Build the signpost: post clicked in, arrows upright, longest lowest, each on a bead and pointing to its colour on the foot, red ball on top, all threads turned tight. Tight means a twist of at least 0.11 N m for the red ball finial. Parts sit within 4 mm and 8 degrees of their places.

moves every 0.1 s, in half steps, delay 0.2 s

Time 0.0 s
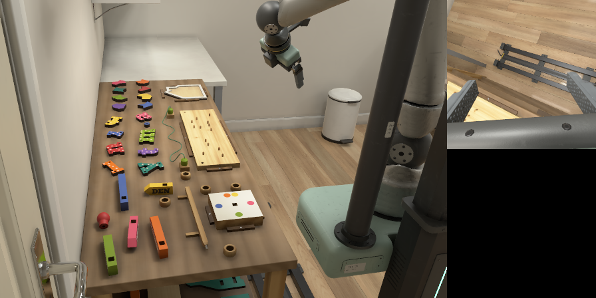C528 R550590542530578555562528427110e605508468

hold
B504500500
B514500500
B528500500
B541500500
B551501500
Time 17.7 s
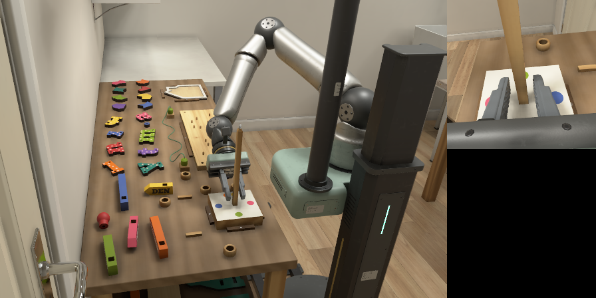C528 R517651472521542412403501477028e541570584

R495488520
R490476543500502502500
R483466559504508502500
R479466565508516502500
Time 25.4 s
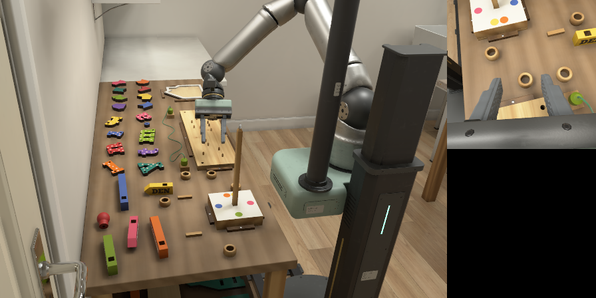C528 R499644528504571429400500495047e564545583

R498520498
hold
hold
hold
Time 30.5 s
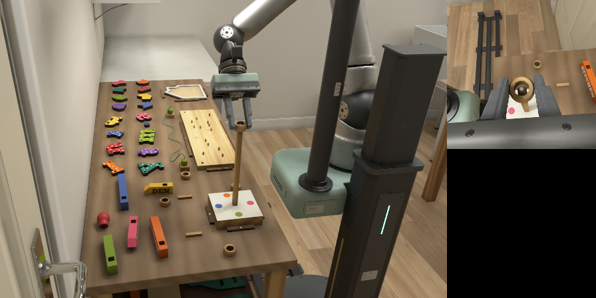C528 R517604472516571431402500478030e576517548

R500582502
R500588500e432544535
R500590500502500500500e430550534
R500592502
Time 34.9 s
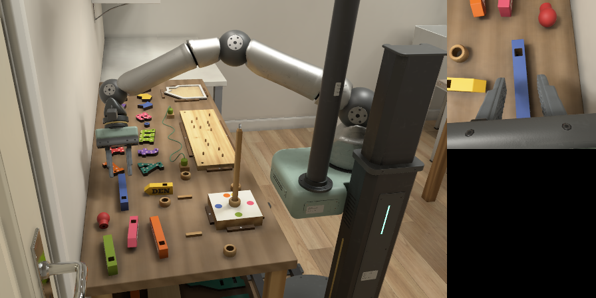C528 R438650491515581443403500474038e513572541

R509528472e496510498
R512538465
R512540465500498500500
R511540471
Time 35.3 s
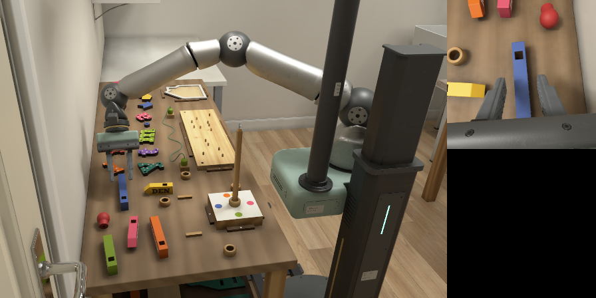C528 R440655486515581443403500474038e512574540

R507534478
R503522486
R502514492
R502508498
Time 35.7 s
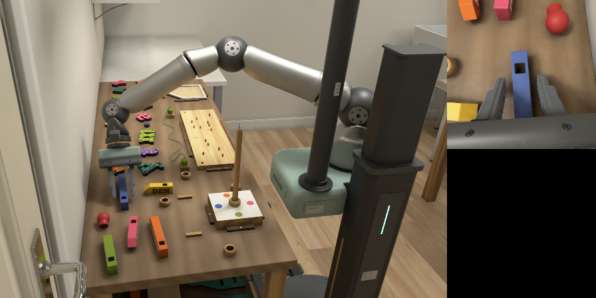C528 R441662481516581443404500473038e510577538

hold
hold
R500500500500500500462
hold
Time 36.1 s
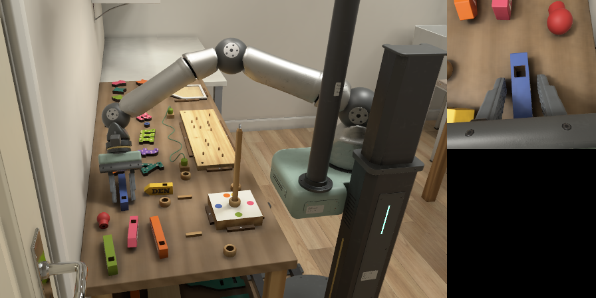C528 R442663480516581443404500473038e510577538

hold
hold
R500496500
R502476500
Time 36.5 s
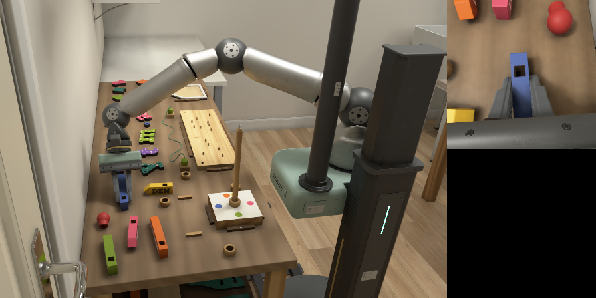C528 R442663480516581443404500473019e510577538

R506450500
R512424499500496500500
R520410497500488500500
R528412497500476500500
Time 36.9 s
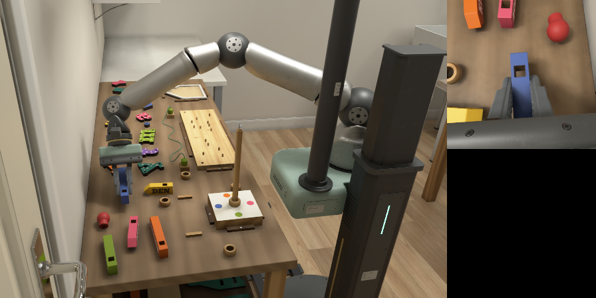C528 R443653480516581443404500472019e513570539

R530422497500468500500
R530430497500464500500
R534434496502462498500
R538440496502462498500
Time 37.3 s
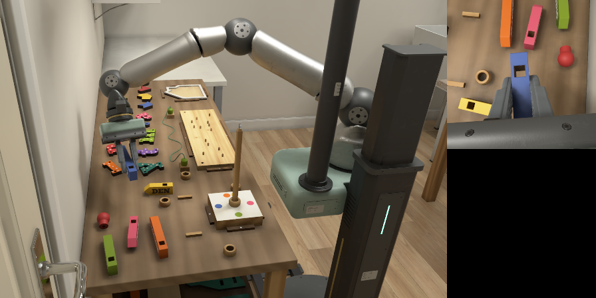C528 R449635479528581448412499452019e516562536

R540442496500464500500e508482492
R542442496500464500500
R544444498500464500500
R548446494500464500500
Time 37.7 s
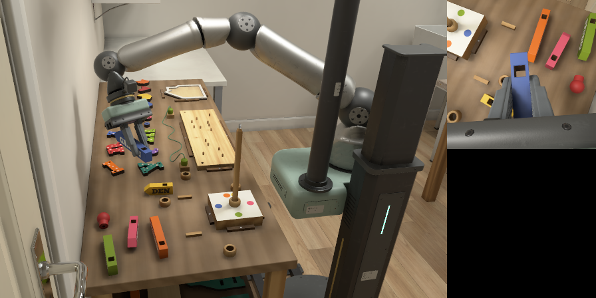C528 R458622479541581459429500429019e518557534

R550448496500464498500
R552452495500462498500
R554454495500462500500
R556456495500464500500
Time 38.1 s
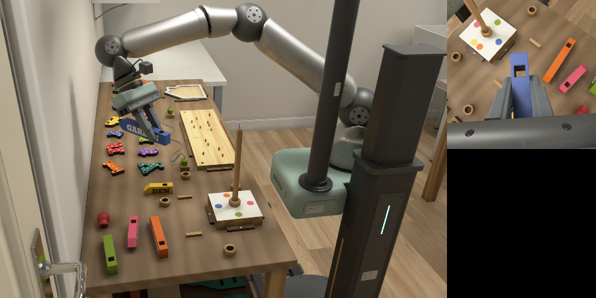C528 R469611478551581472452500412019e521551531

R558458495500464500500
R560462493500464500500
R562464495500464500500
R564468495500464500500e526468499
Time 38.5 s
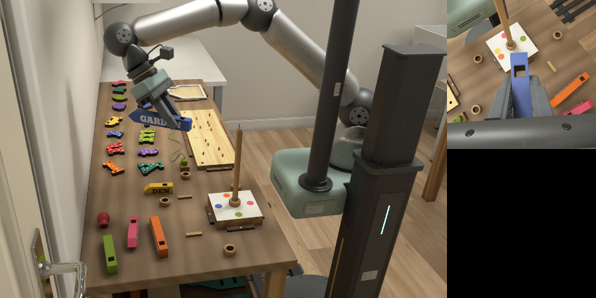C528 R482601477556582487478500402019e527543529

R564470495500464498500
R566474495500464498500
R568480493500466500500
R570486493500472500500
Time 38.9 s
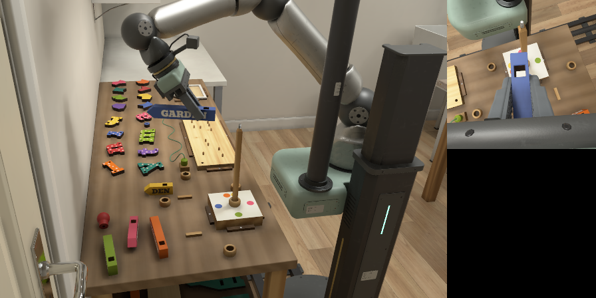C528 R497595475558581503506500400019e534535528

R568494493500480500500
R554504493500488500500
R536510496
R516510499
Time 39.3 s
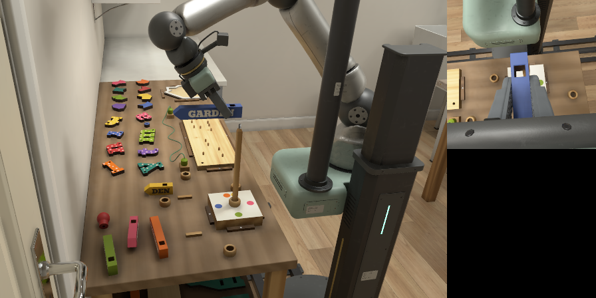C528 R511594474556582513523500403019e542528528

hold
hold
hold
hold
hold
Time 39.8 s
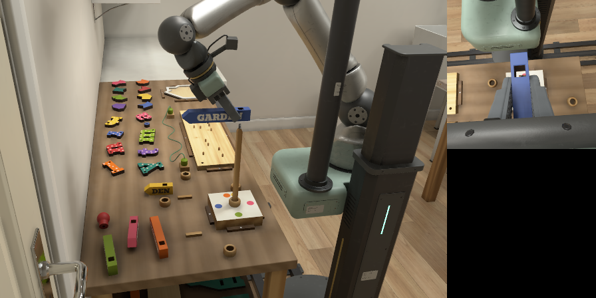C528 R513595474556582513523500403019e543527528

R500500498
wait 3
R500514500
R502528500
R502534500502500500500
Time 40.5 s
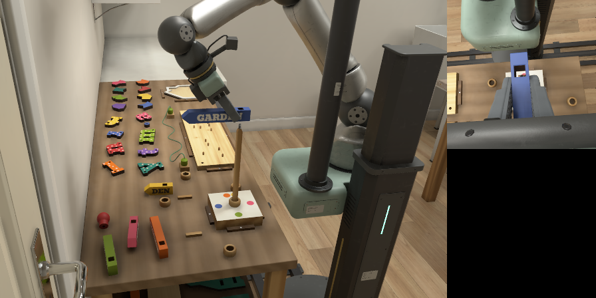C528 R513595473556582513523500403019e542528528

R500536502e484514507
R500544500
R500552500
R500564500
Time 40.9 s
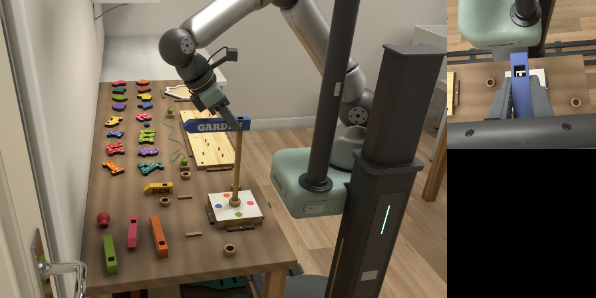C528 R513603474557581514523501403019e539530529

R500574500
R500580500
R500582500
R500584500
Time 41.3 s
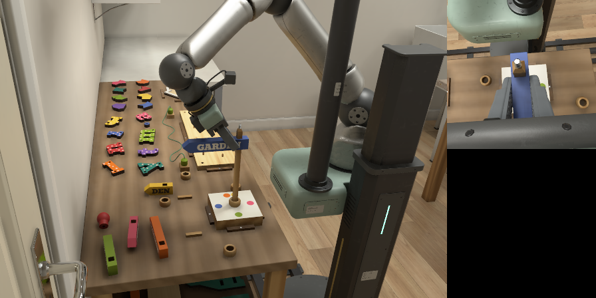C528 R513618473557581514523501403019e533536528

R500582500e464540502
R500578500
R500572502
R500562500
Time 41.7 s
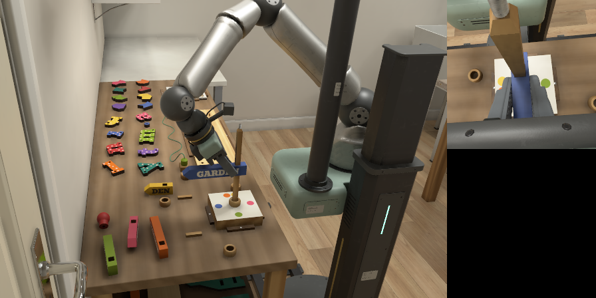C528 R513637474557581514523501403019e525544528

R500550500
R500536500
R500524500
R500512500
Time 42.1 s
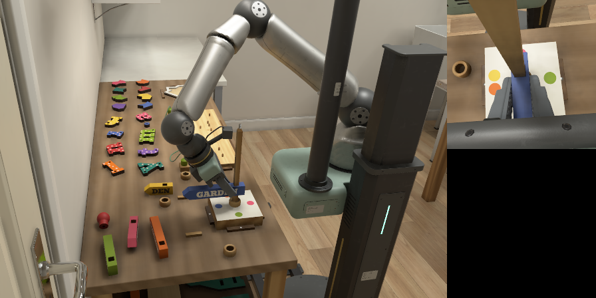C528 R513649474557581514523501403019e521550527

hold
hold
R500500500500500500517
hold
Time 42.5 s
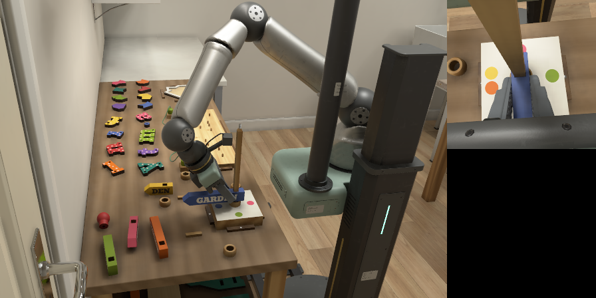C528 R513652474556581514523501403019e520551527

hold
hold
R498496500
R488478501
R478458503
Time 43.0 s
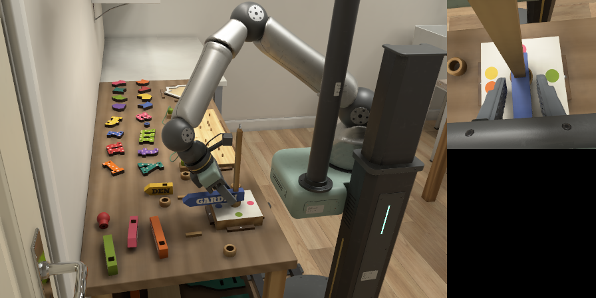C528 R513652474556581514523501403036e520551527

R475444515500508500500
R475442527500518498500e524476533
R486458533500528496500e522482541
R493476530500534496511e522484539
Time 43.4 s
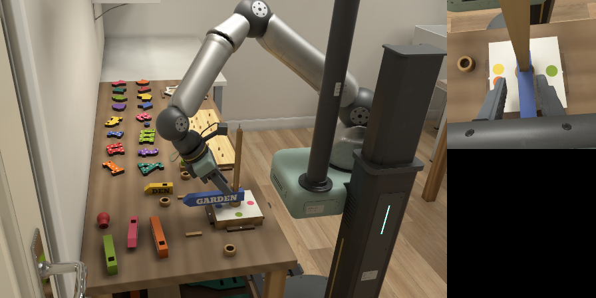C528 R509642476557581511519501402036e524546530

R501486528500536496500e522484537
R503492528500536496500e524484537
R503496530500536496500e526486537
R505496530500536498500e528484537
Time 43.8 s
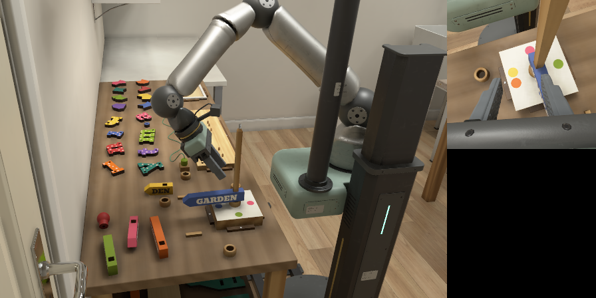C528 R508637482560580496493500400047e529543539

R507498530500536496500
R505500528500536496500
R505502528498536498500
R509502530498536498500
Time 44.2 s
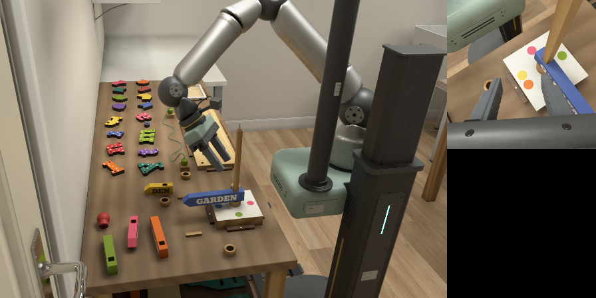C528 R509636489559578479466501406047e536539547

R507502530498538496500
R507504528498536496500
R509506528498536498500
R509506528498536498500
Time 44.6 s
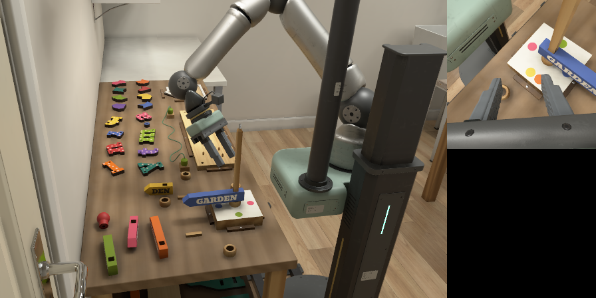C528 R511637495552576462440500420047e543536554

R507508528498536496500
R507508528498536498500
R509510528496536498500
R509512526496536498500
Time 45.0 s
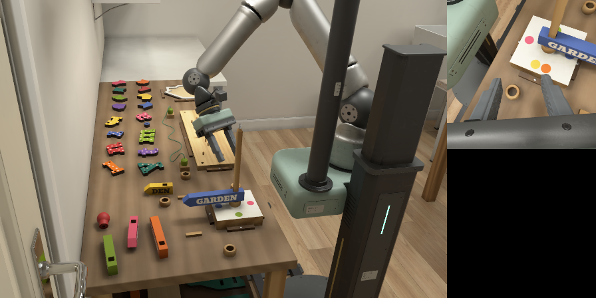C528 R512638501541575447421500439047e551533559

R507512526498536498500e537496528
R509512526498536498500
R509516524496536500500
R507520522496536500500
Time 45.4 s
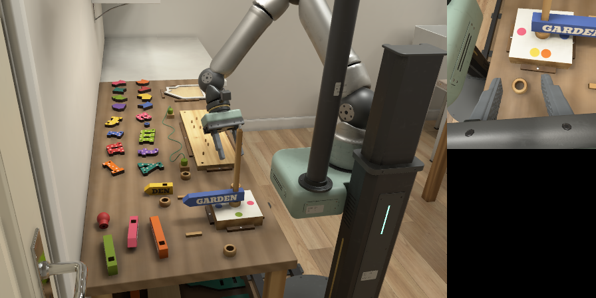C528 R514641507525573436407500464047e559532565

R507522520498532500500
R507524518498526500500
R504530510498516500500
R504532504498508500500
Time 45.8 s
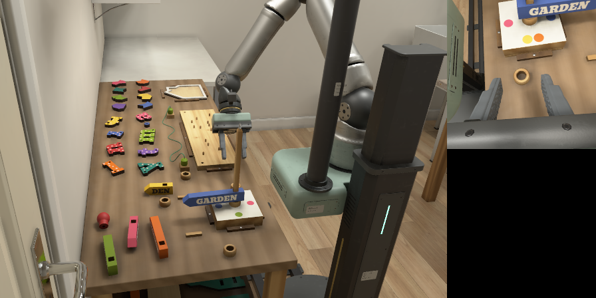C528 R516645512508571430401500489047e565533571

R502522500500504500500
hold
R500500500
hold
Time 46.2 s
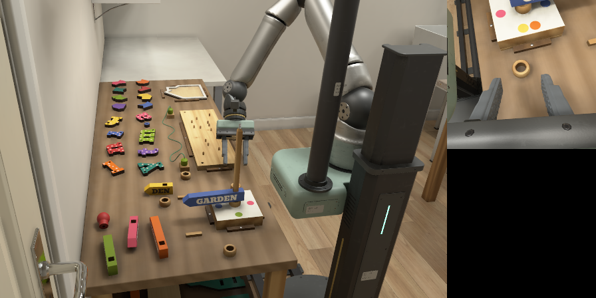C528 R517651513503571429400500495047e564536574

R500502498
R501512484
R503524470
R502534460500500498500
R502538458
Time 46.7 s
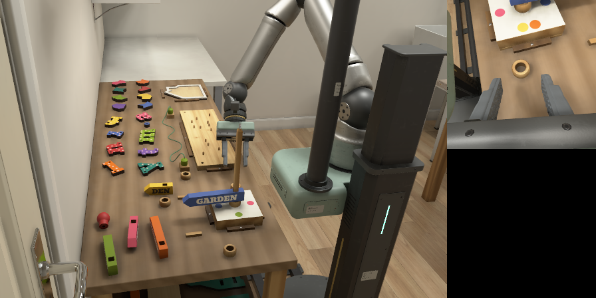C528 R517653511503571430400500495047e562538574

R502536466
R503530476
R501522484
R502516490
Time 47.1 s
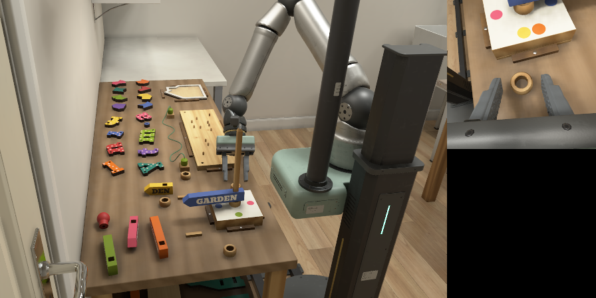C528 R518660502504571429400501495047e554545576

R500508496
hold
hold
R500500500500500500460
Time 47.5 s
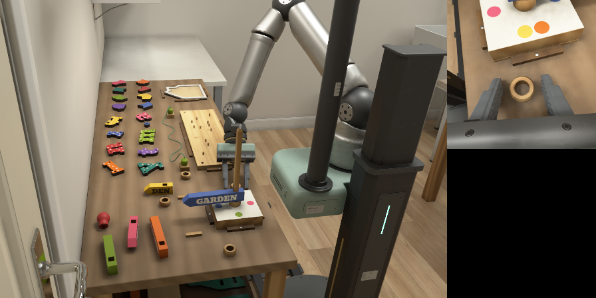C528 R518663501504571429400501495047e552547577

R500500500500500500460
R500500500500500500470
hold
R500496500
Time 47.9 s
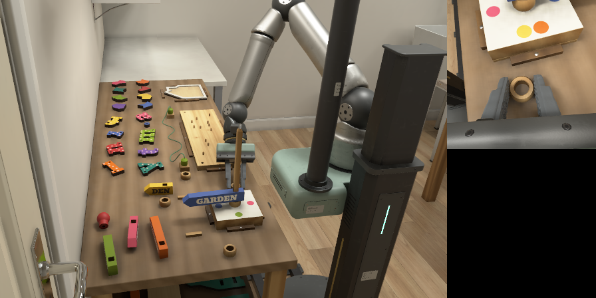C528 R518663501504571429400501495029e552547577

R500476500
R500454498
R500432496500496500500
R500414492498492500500
R501406488498482500500
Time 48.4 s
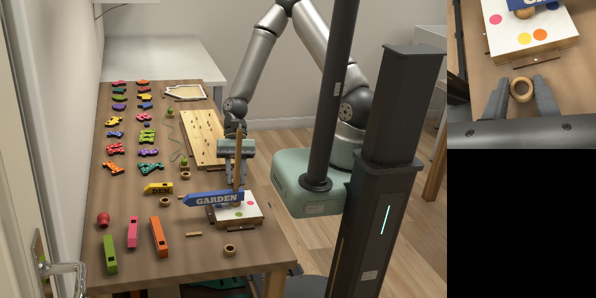C528 R518656500504571430400500495029e557538572

R501402484500472500500e535444444
R499402480500468500500
R501402478498468500500
R499404474498468500500
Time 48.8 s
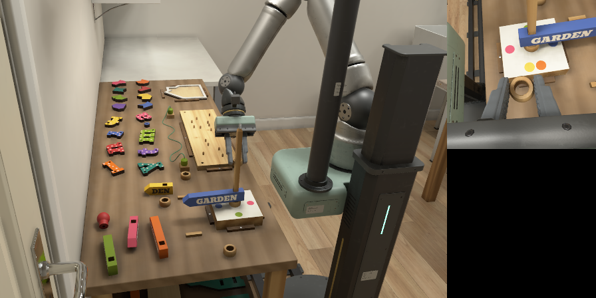C528 R518635497515571431402500479029e566525559

R499406470498466500500
R500408464498466498500
R500410458500468498500
R498416452500468500500
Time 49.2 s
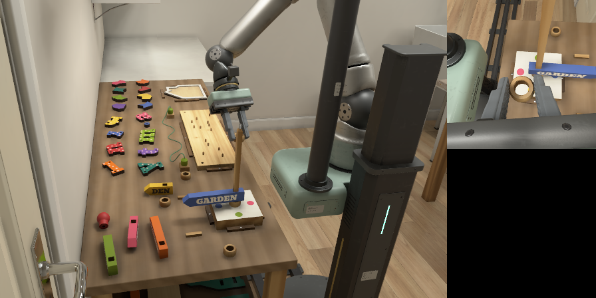C528 R518614491531571437410500456029e569519549

R497424448498470500500
R497440446498476500500
R497460448498482500500
R498488458
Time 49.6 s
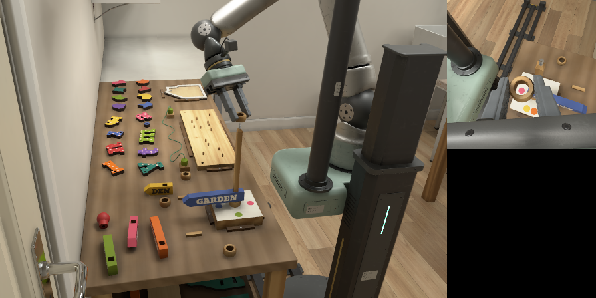C528 R517595479545571446424500435029e567518543

R499508472
R499508486500500500500
hold
hold
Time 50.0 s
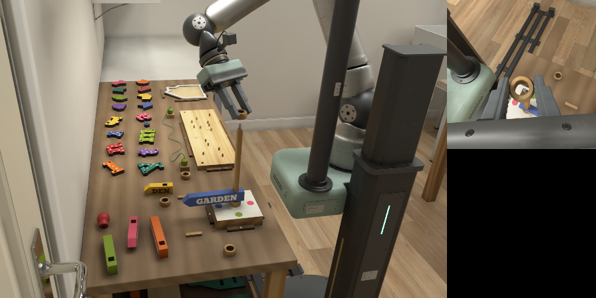C528 R517595473548571448426500432029e563519542

R500502500
R500504500
R500514500e489508511
R500528500500500498500
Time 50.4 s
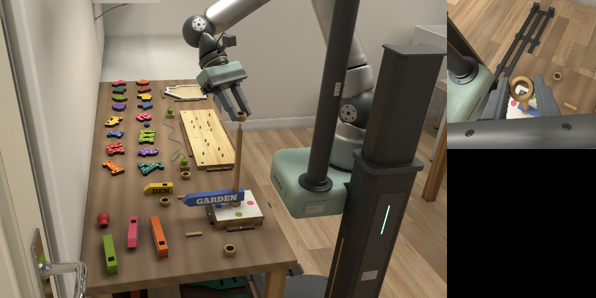C528 R517595473548571448427500432029e563519542

R500536500
R500538500
R500544500
R500554500
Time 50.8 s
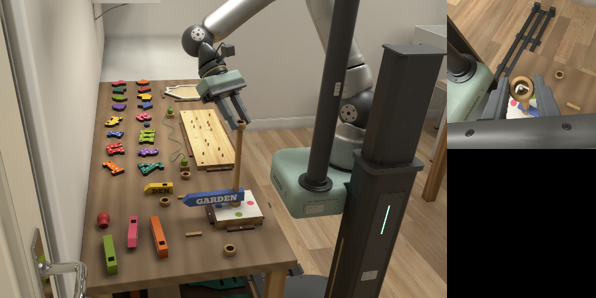C528 R517602473549570448427501432029e559522544

R500568500
R500580500
R498588500
R498590500
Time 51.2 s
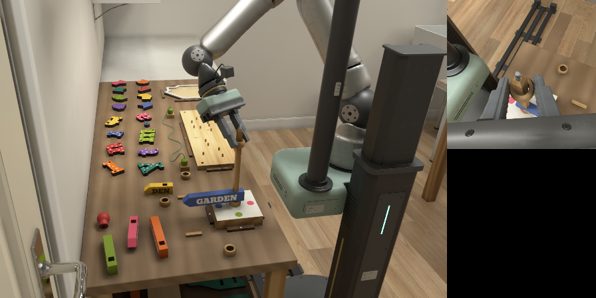C528 R517617473549570448427501432029e551527547

R500584500
R500576500e459542512
R500564502e465538512
R500550502
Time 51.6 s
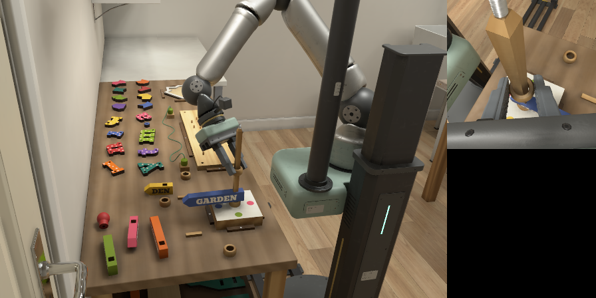C528 R517636472549570448427500432029e540537550

R500538500
R500526500
R500512500
hold
